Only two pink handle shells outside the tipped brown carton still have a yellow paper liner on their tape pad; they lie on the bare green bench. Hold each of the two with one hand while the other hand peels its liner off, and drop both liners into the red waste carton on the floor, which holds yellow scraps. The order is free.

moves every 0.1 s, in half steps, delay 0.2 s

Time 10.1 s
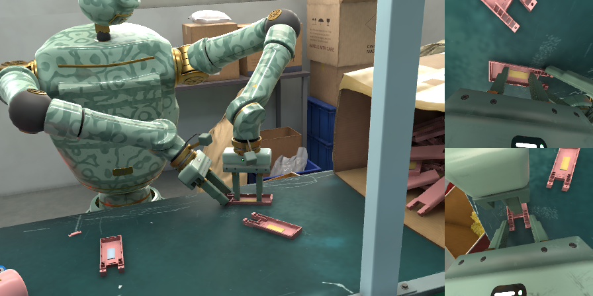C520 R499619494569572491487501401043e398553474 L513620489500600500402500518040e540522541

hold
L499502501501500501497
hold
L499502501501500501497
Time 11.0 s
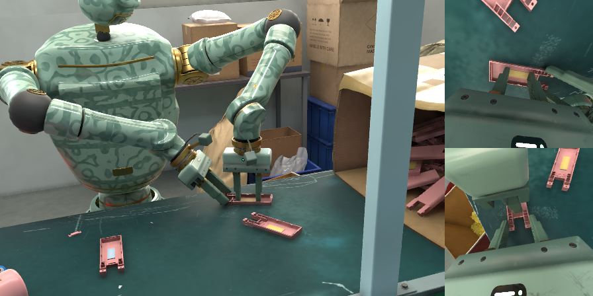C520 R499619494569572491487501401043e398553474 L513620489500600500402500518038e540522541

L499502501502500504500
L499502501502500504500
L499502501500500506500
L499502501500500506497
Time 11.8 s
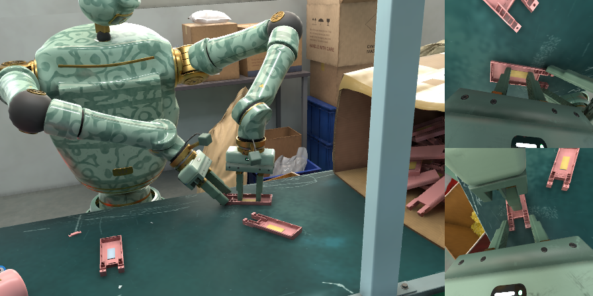C520 R499619494569572491487501401043e398553474 L514619489495600500402495518033e542523543

L494502503500500503497
hold
L492502503500500503497
hold
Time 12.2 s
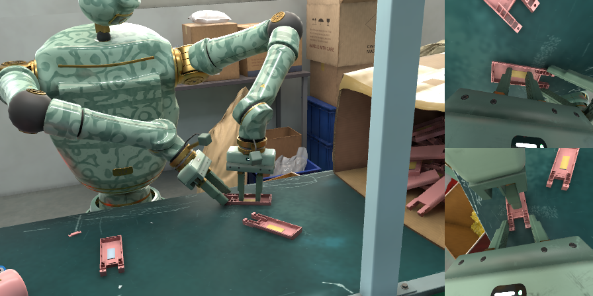C520 R499619494569572491487501401043e398553474 L514619489495600500402495518029e542524543

L492502503502500504497
hold
R500498500500500500500 L499498501500500500497
hold
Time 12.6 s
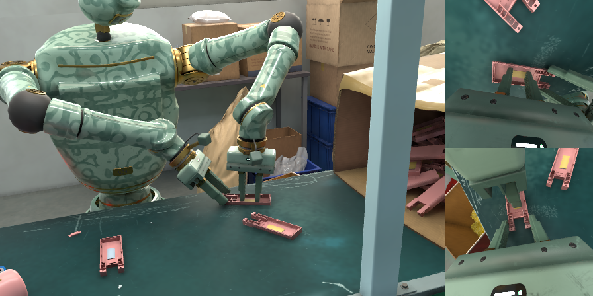C520 R499619494569572491486501401043e398553474 L514619489494600500402494518026e542524543

L497500500500500500497
R501500501
L496500502499500501497
hold
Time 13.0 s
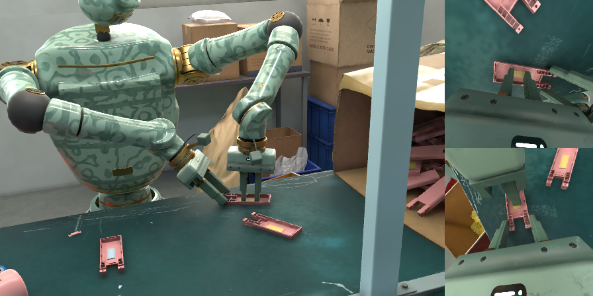C520 R499619494569572491486501401043e398553474 L515619489496600500402496518021e542523543

L496500502501500501497
hold
L494500503500500503497
hold
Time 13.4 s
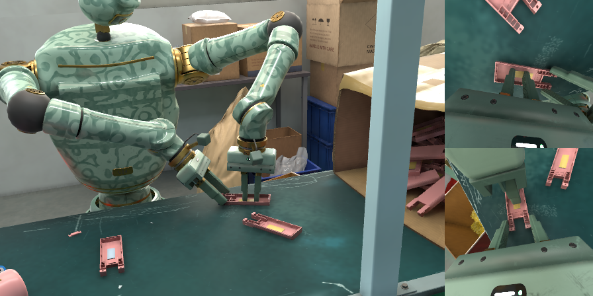C520 R498619494569572491486501401043e398553474 L515619489496600500402496517017e542523543

L493500502500502503497
hold
L497502503500500500497
hold
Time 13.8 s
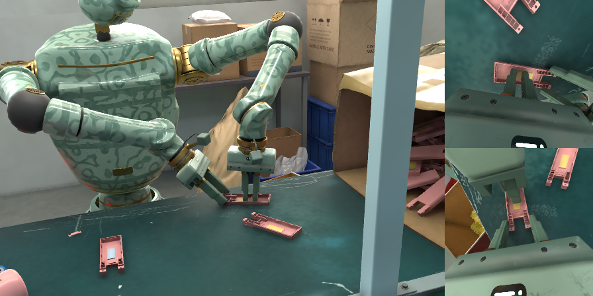C520 R498619494568572491486501401043e398553474 L514619489495600500402495518013e542523543

L500500500500500500495
L503502500
L507502498
L511502500
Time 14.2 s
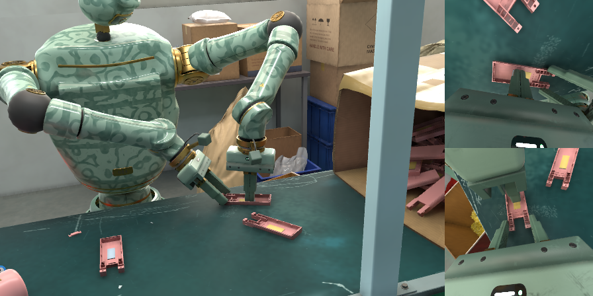C520 R499619494569572491486501401043e398553474 L514619489495600500402495518000e542523543

L511502500
hold
hold
L501502501500500500540
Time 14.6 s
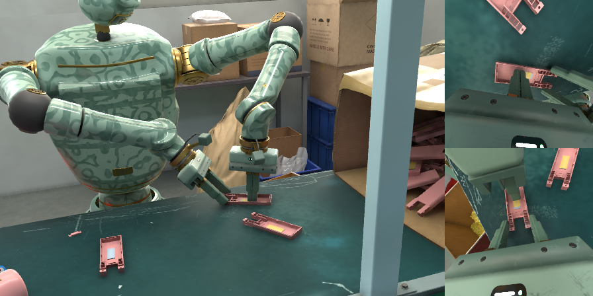C520 R499619494569572491486501401043e398553474 L516619489495600500402495518000e542524544

L500494500499500499540
L499484501500500497540
L489482503501500496513
L483488503500500494500
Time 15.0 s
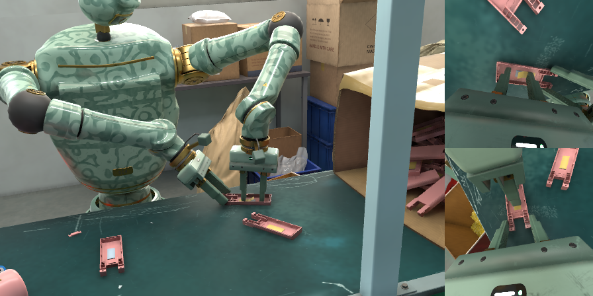C520 R499619494569572491486501401043e398553474 L516619489495600500402495518033e542523544

L486494503
L492494503500500497500
L496496502
hold
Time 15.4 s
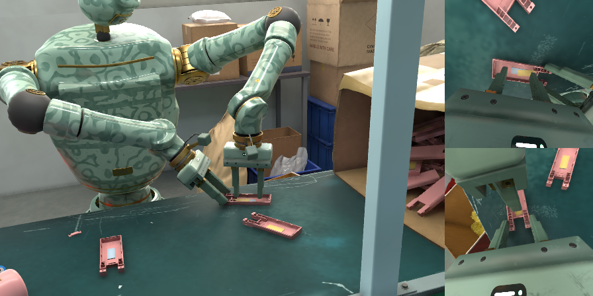C520 R499619494569572491486501401043e398553474 L513616489498600500402498518046e541520543

hold
L497506500500500500492
L497512500
L497512500
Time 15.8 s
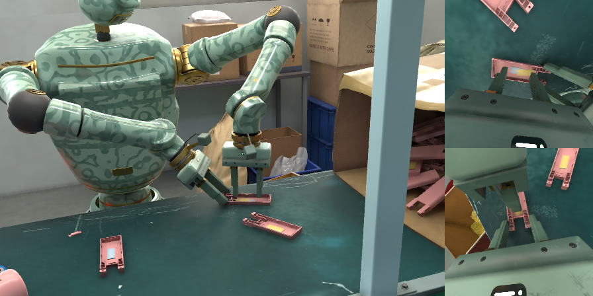C520 R499619494569572491486501401043e398553474 L513616489499600500402499518046e540520542

L499510501
L499508501
hold
L500502500
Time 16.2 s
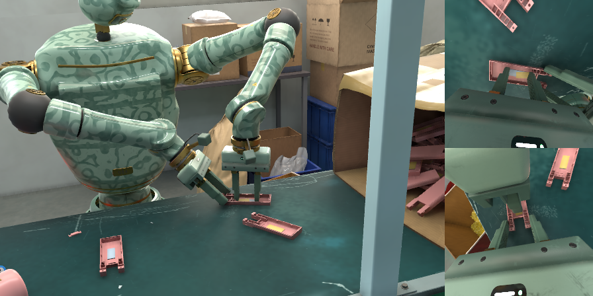C520 R499619494569572491486501401043e398553474 L513619489499600500402499518038e540521541

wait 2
L501500501
L503500500
L506500500
L507500498
L507500498
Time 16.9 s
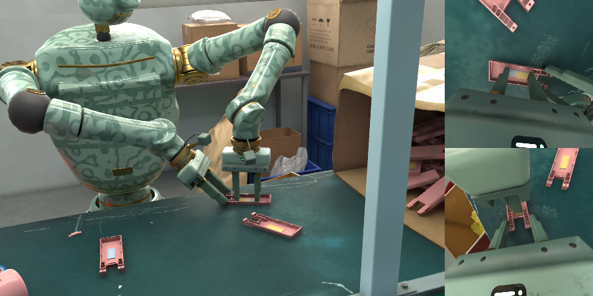C520 R499619494569572491486501401043e398553474 L513619489499600500402499518038e540521541

L507500498
L507500501
L507500501
L506500500
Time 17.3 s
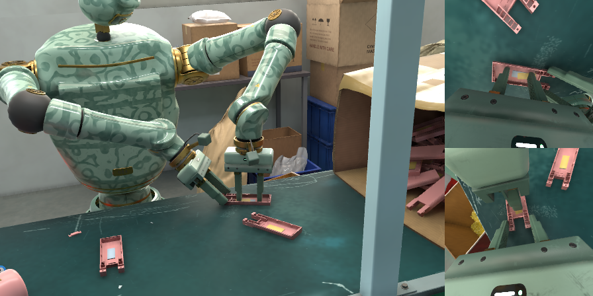C520 R499619494569572491486501401043e398553474 L514619489499600500402499518038e540522541

L506500500
L506500500
L506500500
hold
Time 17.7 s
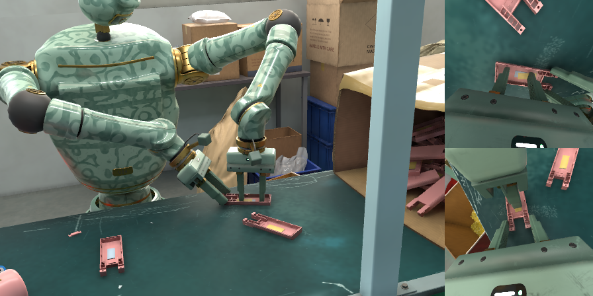C520 R499619494569572491486501401043e398553474 L516619489499600500402499518039e541522542

L503500500
hold
hold
hold
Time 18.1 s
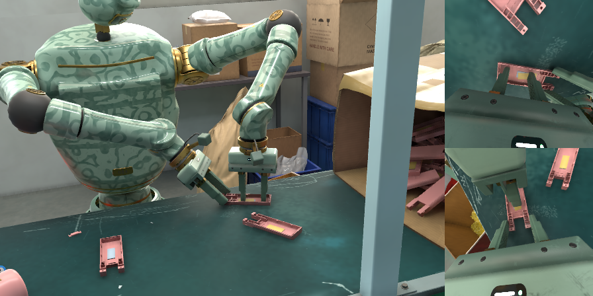C520 R499619494569572491486501401043e398553474 L516619489499600500402499518038e541522542

L503500500
L504500498
L504500498
L504498498
L503498500
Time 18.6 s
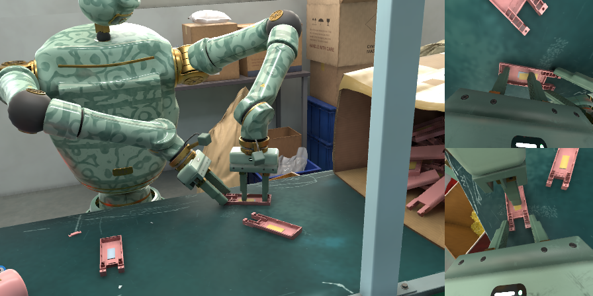C520 R499619494569572491486501401043e398553474 L517619488499600500402499518039e541522542

L499496501
L496490502
L493486502
L487486505
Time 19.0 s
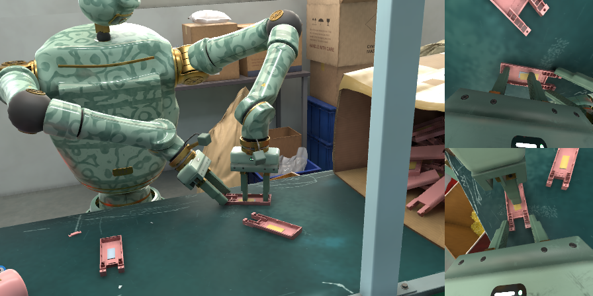C520 R499619494569572491486501401043e398553474 L518619488499600500402499518038e541522543

L482490505
L482492505
L485494505
L489498503
